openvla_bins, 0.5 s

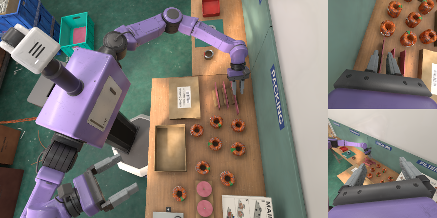R -104 171 586, 85 -42 32, 53 58 -62, 94. L 374 -89 1109, 16 86 48, -99 12 12, 25. Base. Camera 1165, -16 -34 -92

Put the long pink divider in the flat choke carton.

128 128 128 128 128 128 255 128 131 129 128 128 128 68 128 128 128
